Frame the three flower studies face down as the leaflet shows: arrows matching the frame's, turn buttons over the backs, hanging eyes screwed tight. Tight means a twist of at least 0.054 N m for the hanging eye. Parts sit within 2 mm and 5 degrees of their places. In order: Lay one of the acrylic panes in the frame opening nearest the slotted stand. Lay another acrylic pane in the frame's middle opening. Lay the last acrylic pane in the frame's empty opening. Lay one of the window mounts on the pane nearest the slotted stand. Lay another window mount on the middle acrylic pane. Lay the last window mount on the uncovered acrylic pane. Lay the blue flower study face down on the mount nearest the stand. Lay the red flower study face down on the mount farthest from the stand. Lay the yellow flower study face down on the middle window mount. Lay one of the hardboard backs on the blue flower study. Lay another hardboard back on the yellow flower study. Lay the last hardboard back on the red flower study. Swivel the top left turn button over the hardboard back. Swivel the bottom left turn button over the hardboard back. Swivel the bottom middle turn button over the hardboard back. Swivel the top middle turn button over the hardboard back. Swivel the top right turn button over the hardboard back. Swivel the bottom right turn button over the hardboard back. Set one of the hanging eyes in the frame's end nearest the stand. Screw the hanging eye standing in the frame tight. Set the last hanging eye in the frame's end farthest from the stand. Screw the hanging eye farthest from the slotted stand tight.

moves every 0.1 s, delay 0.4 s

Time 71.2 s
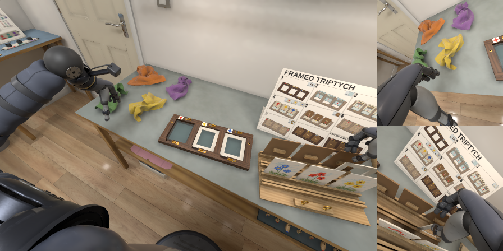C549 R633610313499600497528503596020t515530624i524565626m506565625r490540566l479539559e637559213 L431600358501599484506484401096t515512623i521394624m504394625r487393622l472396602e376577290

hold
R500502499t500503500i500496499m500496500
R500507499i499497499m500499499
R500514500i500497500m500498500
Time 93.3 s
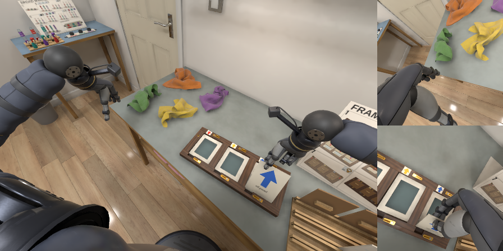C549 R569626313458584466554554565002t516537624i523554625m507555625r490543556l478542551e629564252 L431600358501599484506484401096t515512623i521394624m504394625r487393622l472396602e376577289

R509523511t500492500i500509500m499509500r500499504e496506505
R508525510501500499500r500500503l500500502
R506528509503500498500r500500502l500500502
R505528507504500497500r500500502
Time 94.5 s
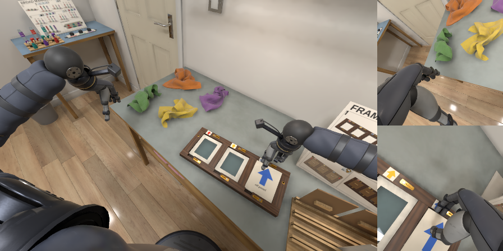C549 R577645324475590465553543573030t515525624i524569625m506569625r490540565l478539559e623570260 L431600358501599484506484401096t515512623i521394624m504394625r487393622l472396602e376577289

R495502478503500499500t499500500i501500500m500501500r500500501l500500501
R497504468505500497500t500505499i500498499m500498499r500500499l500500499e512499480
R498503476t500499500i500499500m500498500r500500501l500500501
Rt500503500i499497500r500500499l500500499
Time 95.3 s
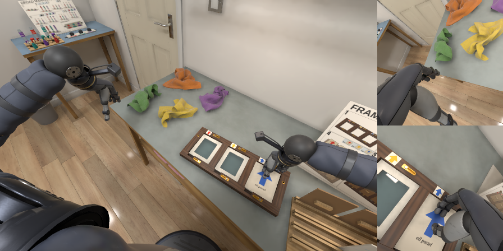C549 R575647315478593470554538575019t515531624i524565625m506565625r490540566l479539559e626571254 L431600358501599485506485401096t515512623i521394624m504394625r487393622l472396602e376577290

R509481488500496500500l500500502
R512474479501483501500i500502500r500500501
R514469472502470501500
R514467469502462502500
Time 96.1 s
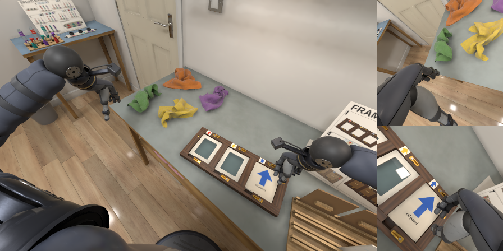C549 R581634305487593466529536589020t515529624i524564625m506564626r490540566l479539559e632565242 L431600358501599484506484401096t515512623i521394624m504394625r487393622l472396602e376577289

R518480470501456504500
R520484470500456504500
R521486471500456503500
R521487471499456503500
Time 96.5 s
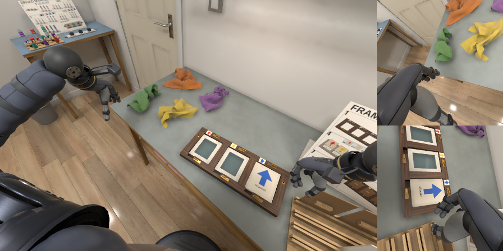C549 R588622291507594467468533589020t515529624i524565625m506564626r490540566l479539559e637557222 L431600358501599484506484401096t515512623i521394624m504394625r487393622l472396602e376577289

R522488471498455503500
R523490472497455503500
R524492472497456503500
R525496473497456502500
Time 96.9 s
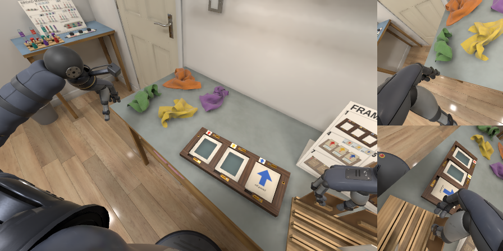C549 R596615280520595477424530558020t515529624i524565625m506564626r490540566l479539559e636556207 L431600358501599484506484401096t515512623i521394624m504394625r487393622l472396602e376577290

R527501474496456501500
R528505475496456501500
R529506475496456501500
R530507475496458501500
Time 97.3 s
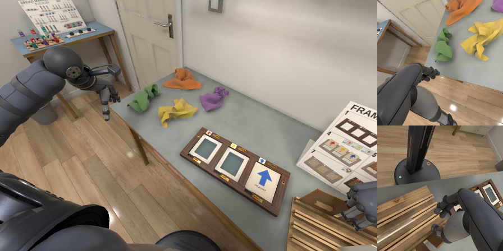C549 R607611267527596493404526490020t515529624i524565625m506564626r490540566l479539559e635556201 L431600358501599484506484401096t515512623i521394624m504394625r487393622l472396602e376577289

R528508475496463500500
R522508479497477499500
R515506484498491499500
R508504492
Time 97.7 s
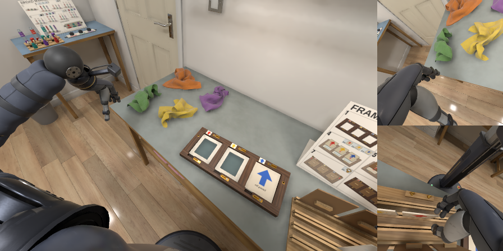C549 R619612256525597507429523433020t515529624i524565625m506564626r490540566l479539559e635556197 L431600358501599484506484401096t515512623i521394624m504394625r487393622l472396602e376577289

hold
R500500500
hold
R500501500t500504500i500496500m500497500
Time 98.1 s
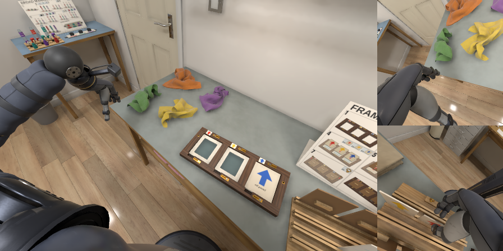C549 R626615249522597511451521415020t515529624i524565625m506564626r490540566l479539559e633556191 L431600358501599484506484401096t515512623i521394624m504394625r487393622l472396602e376577290

R501508500t500504499i500498499m500497499
R501515500t500503500i500497500m500497500
R500516500t500503499m500498499
R500513500t500500501m500497500
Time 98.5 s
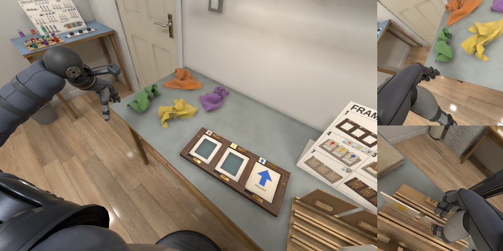C549 R627615248522597510451520415020t515529624i524564625m506564626r490540566l479539559e633556190 L431600358501599484506484401096t515512623i521394624m504394625r487393622l472396602e376577289

R500507499t500502501i500495500m500495500
Rt500502501i500495500
R500500500t500505500i500495500m500495500
Rt500506500i500495500m500495500
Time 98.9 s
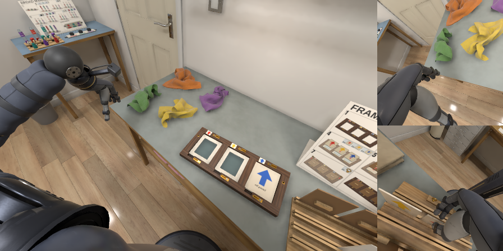C549 R627620248522597510451520415013t515533624i524561625m506561625r490540566l479539559e633556191 L431600358501599484506484401096t515512623i521394624m504394625r487393622l472396602e376577289

Rt500505500i500495500m500495500
Rt500501499i500498499m500499499
Rt501507497i499498499m500497498r500500499l500500499
Rt501513495i499497498m500495497r500500497l500500497
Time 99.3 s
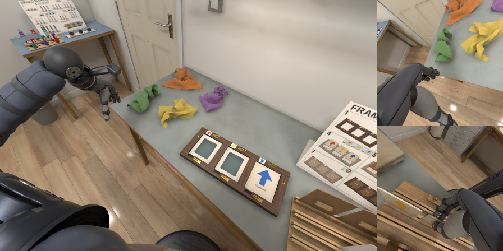C549 R627622248522597510451521415004t515536625i524556626m506555625r490540566l479539559e633556191 L431600358501599484506484401096t515512623i521394624m504394625r487393622l472396602e376577290

Rt501515495i498495498m499494497l501500497
Rr500500497
R500499500i499494498m499493496r500500497l501501498
R500492500l501501498
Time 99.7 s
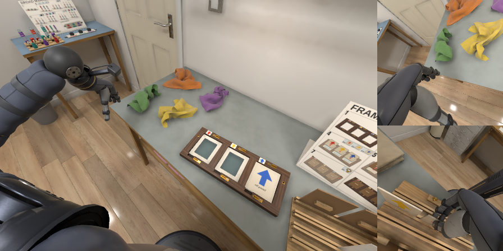C549 R627622248522597510451520415000t515538624i524553625m506553625r490540565l479539559e633556191 L431600358501599484506484401096t515512623i521394624m504394625r487393622l472396602e376577290

R500484500r500500497l500500498
R500477499t502513495r500500497l500500498
R497474499500502500500
R483480502501509500500i498495498r500501498l500501498
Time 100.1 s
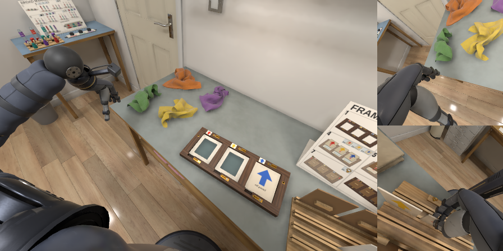C549 R627622248522597510451520415000t515539624i523553625m506553625r490540561l479540555e633556191 L431600358501599484506484401096t515512623i521394624m504394625r487393622l472396602e376577290

R468490507501517500500
R454498518502527500500
R446501528502535500500t501512496r499501499l500501499
R442502534502538500500
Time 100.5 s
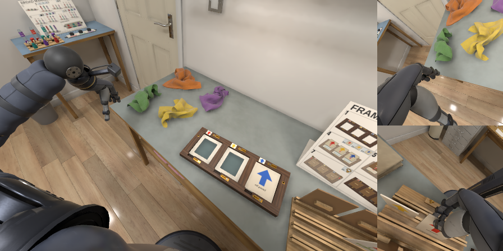C549 R626612248523597510448521417000t515540624i524553625m506553625r490540558l479540553e632556190 L431600358501599484506484401096t515512623i521394624m504394625r487393622l472396602e376577290

R443503535503539500500
R445503538503540499500r500501499e505502537
R447503541503540499500e503501543
R450503545503540499500
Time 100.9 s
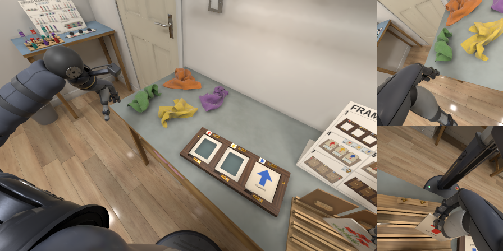C549 R606611257526596502419523446000t515540624i523553625m506553625r490541557l478541552e634556197 L431600358501599485506485401096t515512623i521394624m504394625r487393622l472396602e376577290

R452503548503541499500
R453502550503541499500
R454503550502540498500
R457503551501540498500e483497561
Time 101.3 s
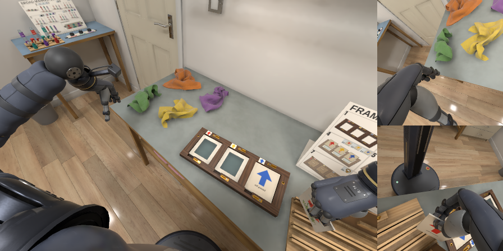C549 R583612273527596489404527500000t515540624i523553625m506553625r490542556l478541551e637558214 L431600358501599485506485401096t515512623i521394624m504394625r487393622l472396602e376577290

R458503553501540498500e476497562
R460502555501540497500e470499562
R461503555500541497500e462498562
R461504555500541497500e458497558
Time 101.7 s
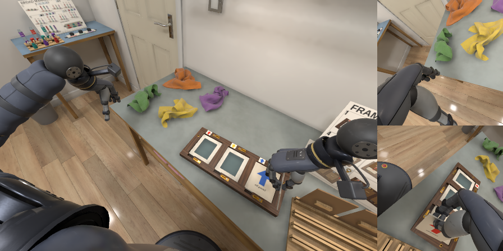C549 R563613294520595477421530554000t515540624i523553625m506553625r490542556l478541551e634559238 L431600358501599485506485401096t515512623i521394624m504394625r487393622l472396602e376577290

R461502555500540497500
R461503554500540497500
R462502554500540497500
R462503554499540497500
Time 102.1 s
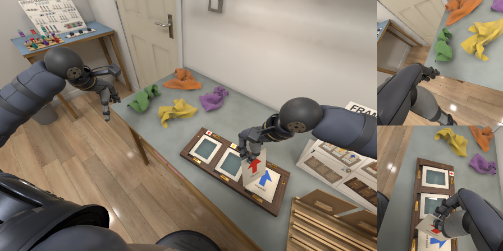C549 R546615316506594467467533588000t515540624i523553625m506553625r490542556l478541551e622559264 L431600358501599484506484401096t515512623i521394624m504394625r487393622l472396602e376577289

R463503551499539497500
R471503540500531497500
R481502526501520498500e459498514
R491501513501510499500
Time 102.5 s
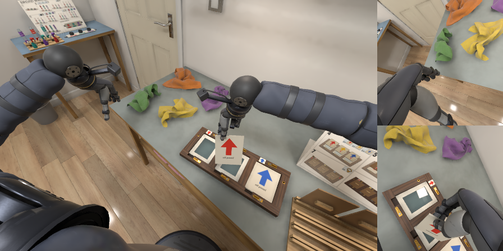C549 R529615339490594466522535591000t515540624i523553625m506553625r490542556l478541551e600557286 L431599358500599485506485401096t515512623i521394624m504394625r487393622l472396602e376577290

hold
hold
hold
R495505497501499503500
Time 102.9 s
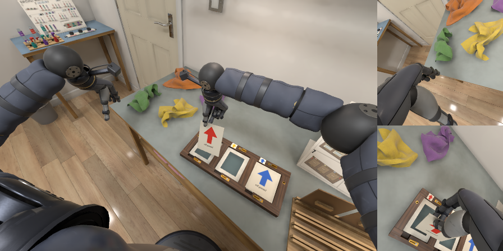C549 R518616354480594471556535575000t515540624i523553625m506553625r490542556l478541551e577558296 L431600358501599484506484401096t515512623i521394624m504394625r487393622l472396602e377577289

R490511494502498505500
R491514494501498504500
R493513497499499503500
R494510499
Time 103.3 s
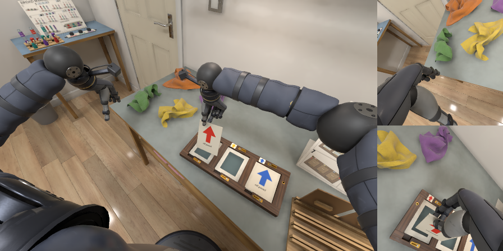C549 R517616355480594471557535574000t515540624i523553625m506553625r490542556l478541551e574558297 L431600358501599484506484401096t515512623i521394624m504394625r487393622l472396602e376577289

R495506501
R496502502
R497500501501501501500
R500500498502502503500
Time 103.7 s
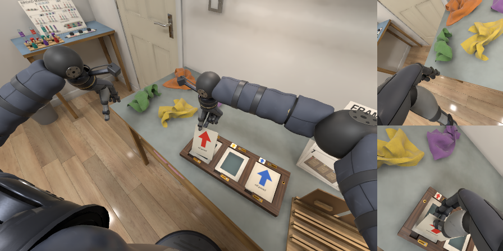C549 R514621353475593472553537576000t515540624i523553625m506553625r490542556l478541551e575562296 L431600358501599484506484401096t515512623i521394624m504394625r487393622l472396602e376577290

R504501495503503505500t500511496m500493497r500501499
R507501492504503506500
R506501491504503506500
R504502493501502504500
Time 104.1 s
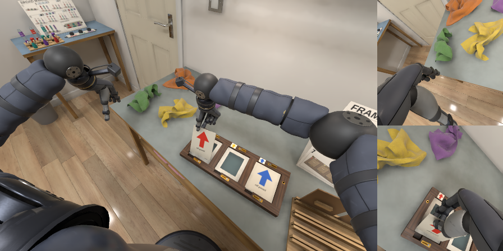C549 R512623353474592472554538576000t515540624i523553625m506553625r490542556l478541551e574563297 L431600358501599484506484401096t515512623i521394624m504394625r487393622l472396602e377577289

R503504497497500503500t500509497i499496498m499494497
R504506502494500504500t500503499i500499499m500498499
R505507505493500505500t500499500i500501500m500501500
R506507505493500505500t500498500i500502500m500503500
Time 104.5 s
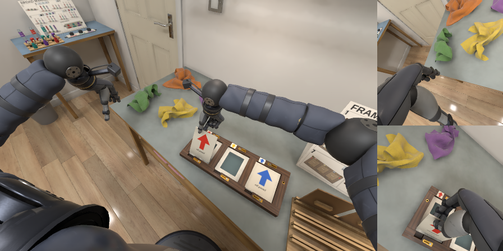C549 R514623350465591479554538575000t515540624i523553625m507553625r490543556l478541551e582565294 L431600358501599484506484401096t515512623i521394624m504394625r487393622l472396602e376577290

R505506506494499503500t500497500i500504500m500504500
R503505506493496495500t500496500i500505500m500504500
R502506507493493489500t500496500m500505500r500498502l500499502
R504511510496495491500t500491500i500509500m500510500r500499504l500499503e476494508
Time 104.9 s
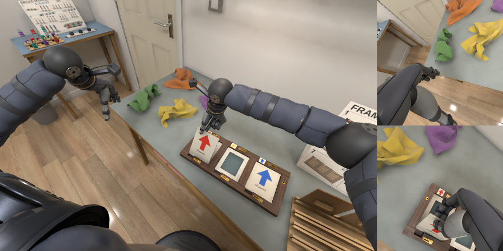C549 R515625351460587471551547572001t515538624i523554625m507554625r490543556l478541551e583568293 L431600358501599484506484401096t515512623i521394624m504394625r487393622l472396602e376577289

R508518511t500496500i500504500m500505500r500497505
R510521511500500499500t501492500i500508500m500508500r500499506l501499505
R509525510l500500503
R506528509503500498500r500500504l500500503
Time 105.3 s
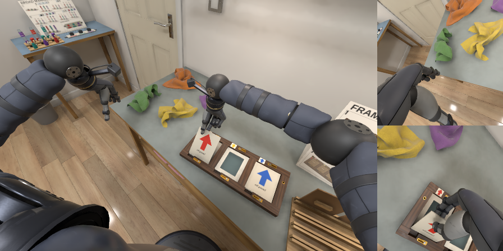C549 R517628353467586462550551570009t514535624i523559625m507559625r490542556l478541551e576568295 L431600358501599485506485401096t515512623i521394624m504394625r487393622l472396602e376577290

R505528508505500496500l500500502
R505518508505500497500r500500502e495513499
R507506509503500498500e497509498
R508501509502500499500l500500501
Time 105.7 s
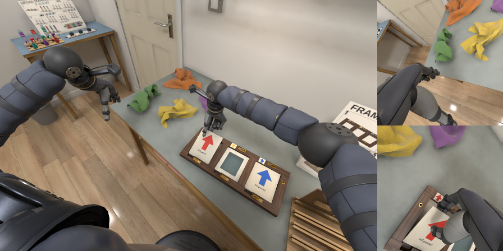C549 R521638358471587460551550570028t515526624i523568625m507568625r490540563l478540557e571571296 L431600358501599485506485401096t515512623i521394624m504394625r487393622l472396602e376577289

R506501508502500499500t500502500i500498500m500498500l501499501
R504501505t500504500i500499500
R501501502t500502500i500498500m500497500
R498502497t500501500i501500500m500499500
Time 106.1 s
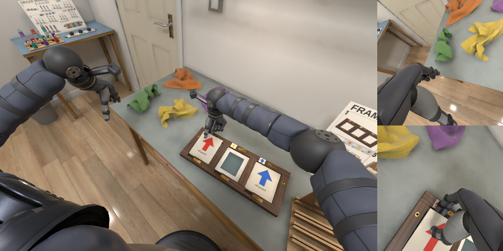C549 R523645362474590464553544573029t515525624i523569625m507569625r490540565l478540558e569576295 L431600358501599484506484401096t515512623i521394624m504394625r487393622l472396602e377577289

R495502490501500499500t500506499i500497500m500497499r500500499l500500499
R496503477503500498500t499500500i500501500m499500500r500500501l500500501
R497504468504500497500t500505499i500498499m500497499r500500499l500500499
R499503476503500498500t500499501i500498500m500499501r500500501l500500501
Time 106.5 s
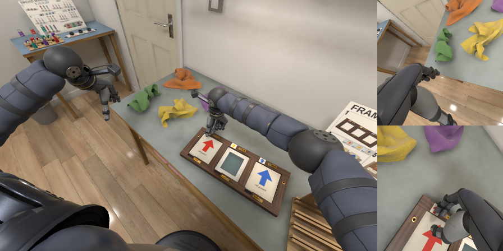C549 R525645364475591466553542573025t515528624i523568625m507567625r490540566l479539559e568576295 L431600358501599484506484401096t515512623i521394624m504394625r487393622l472396602e377577289

R500501491t500502500i500498500m500499500r500500499l500500499
Rt501507498i499497499m500498499r500501498l500501498
Rt500501500i500501500m500499500r499500500l500500501
Rt500497501i500500501m500501501r500500501l500500501
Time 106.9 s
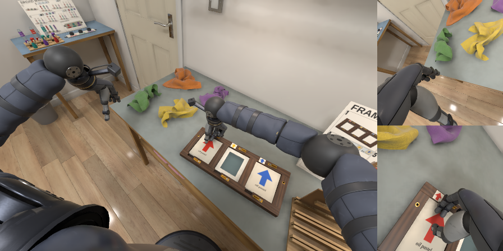C549 R523647354478593470554537575020t515531623i524566625m506565624r490540566l479539559e576577294 L431600358501599484506484401096t515512623i521394624m504394625r487393622l472396602e376577290

Rm500501501
R504494496
R509485491500499500500
R520480481500491500500e534486491
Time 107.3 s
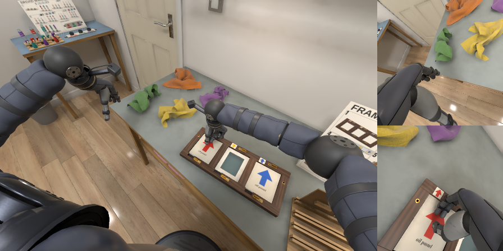C549 R523647353478593470555537575015t516534623i523564624m506563624r490540565l479539559e578578293 L431600358501599484506484401096t515512623i521394624m504394625r487393622l472396602e377577289

R533481468501479501500e553486480
R541483458501470502500e564485469
R544485454501466503500
R544486453501464502500
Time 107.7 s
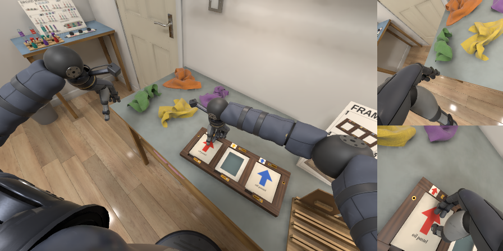C549 R525644352478593470554537576019t515530624i523564626m506564625r490540566l479539559e581576292 L431600358501599484506484401096t515512623i521394624m504394625r487393622l472396602e377577289

R543487453501463502500
R543486452501463502500
R544486452501464502500e542485443
R545486452501464502500e536483440
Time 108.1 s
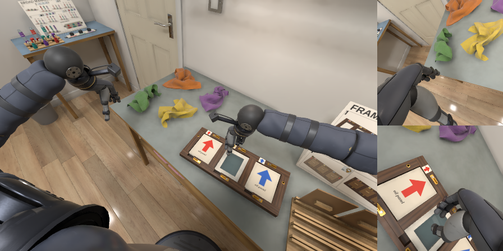C549 R541637336489593466521536591020t515530624i523564626m506564625r490540566l479539559e605570280 L431600358501599484506484401096t515512623i521394624m504394625r487393622l472396602e376577289

R545487452501463502500
R545487452500463502500
R545486453500463503500
R546487453500463503500
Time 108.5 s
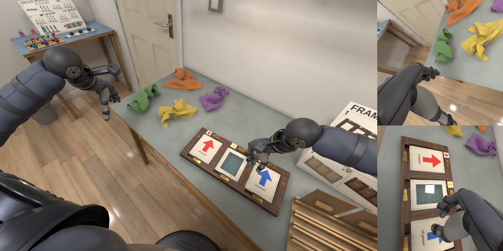C549 R562630313508594468464533587020t515530624i523564626m506564625r490540566l479539559e626565257 L431600358501599484506484401096t515512623i521394624m504394625r487393622l472396602e376577289

R547488453499463502500
R547489454498463502500
R548489455497463502500
R549489455497463502500
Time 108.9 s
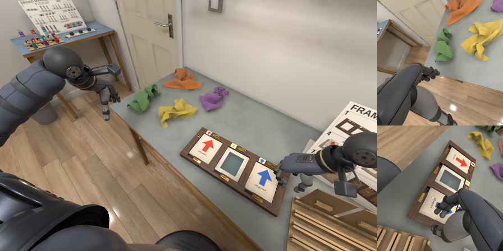C549 R582624292520595477423530557020t515530624i523564626m506564625r490540566l479539559e636560230 L431600358501599484506484401096t515512623i521394624m504394625r487393622l472396602e376577289

R549489455497463502500
R550490454497463502500
R550490454497463501500
R551490456497464501500
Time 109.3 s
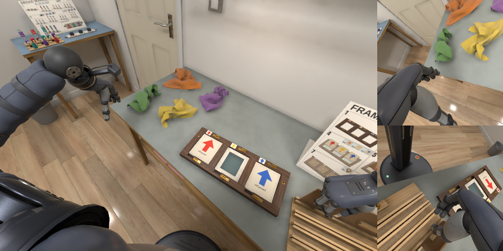C549 R602619273527596489404528508020t515530624i523564626m506564625r490540566l479539559e636558208 L431600358501599484506484401096t515512623i521394624m504394625r487393622l472396602e376577290

R552492458496464501500
R554497461496464501500
R556502465497466500500e492501481 Le500500500
R549505472497474499500
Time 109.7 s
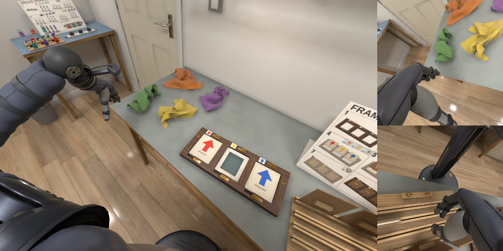C549 R623615254527596502414525457020t515530624i523564626m506564625r490540566l479539559e633556192 L431600358501599484506484401096t515512623i521394624m504394625r487393622l472396602e376577290

R533506480498487499500
R517505488
R506502495
hold
